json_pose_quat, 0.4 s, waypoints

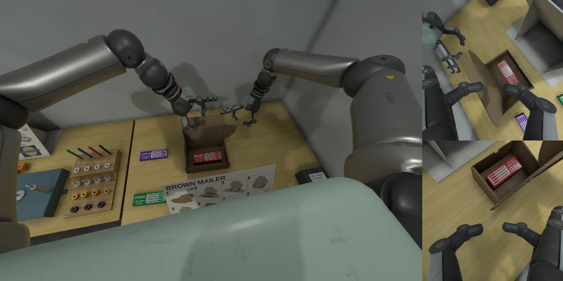R 548 -256 967, -22 42 -88, 62 75 21, 31, tips 0 -25 129, 23 101 131, 0 24 131, -23 102 130. L 487 -52 1105, -10 -51 -86, -74 61 -28, 32, tips 0 26 129, 23 -101 131, 0 -23 131, -23 -101 131. Base. Head -12 58. Camera 124 -16 1537, 52 -11 -85, -21 -98 0
{"right": {"position": [0.548, -0.256, 0.967], "rotation": [0.177, -0.307, -0.919, -0.171], "gripper": 0.031, "thumb": [0.000, -0.025, 0.129], "index": [0.023, 0.101, 0.131], "middle": [0.000, 0.024, 0.131], "ring": [-0.023, 0.102, 0.130]}, "left": {"position": [0.487, -0.052, 1.105], "rotation": [0.150, 0.381, -0.885, 0.221], "gripper": 0.032, "thumb": [0.000, 0.026, 0.129], "index": [0.023, -0.101, 0.131], "middle": [0.000, -0.023, 0.131], "ring": [-0.023, -0.101, 0.131]}, "base": [0.000, 0.000, 0.000], "head": [-0.207, 1.011]}

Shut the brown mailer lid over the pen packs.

{"right": {"position": [0.556, -0.244, 0.959], "rotation": [0.196, -0.339, -0.905, -0.167], "gripper": 0.018, "thumb": [0.000, -0.019, 0.129], "index": [0.023, 0.103, 0.130], "middle": [0.000, 0.016, 0.131], "ring": [-0.023, 0.103, 0.129]}, "left": {"position": [0.509, -0.051, 1.099], "rotation": [0.152, 0.506, -0.817, 0.231], "gripper": 0.018, "thumb": [0.000, 0.019, 0.129], "index": [0.023, -0.103, 0.129], "middle": [0.000, -0.015, 0.131], "ring": [-0.023, -0.102, 0.130]}}
